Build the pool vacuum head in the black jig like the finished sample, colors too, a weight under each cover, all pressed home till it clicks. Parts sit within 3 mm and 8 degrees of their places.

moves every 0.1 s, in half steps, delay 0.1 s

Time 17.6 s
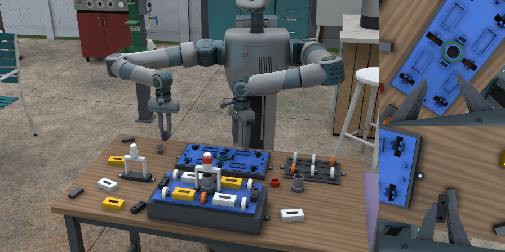C526 R467732699500600501402500522021e408668759 L548730668499600500448500585068e631645660

R609498404498510502500 L624498468502452498500e616492509
R593508417498510500500 L621498459502454500500e619500514
R572518438498508500500 L621498453500454500500e614500519
R543516465500506500500 L616498446500454500500e610506522
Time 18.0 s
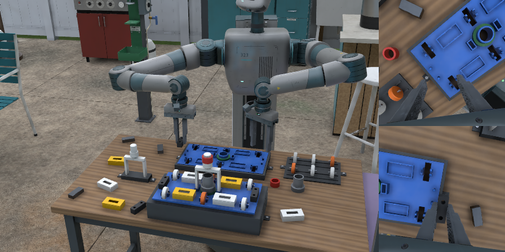C526 R483734684500600500404499527021e416674735 L568730661499600500427499568068e652644662

R521510486 L612498441500452498500e599504524
L608498434500452498500e593502527
L602500431500452498500
R502498502498500500500 L585508438500456500500
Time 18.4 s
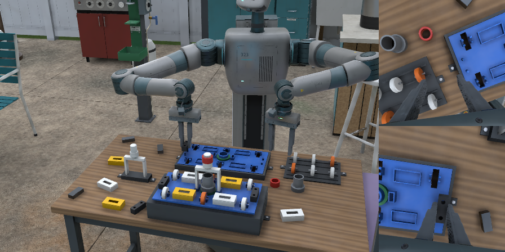C526 R485735682500600501404499529021e418675732 L586730651500600500411500545068e668644666

L564514451500462500500
L538512472498474500500
hold
hold
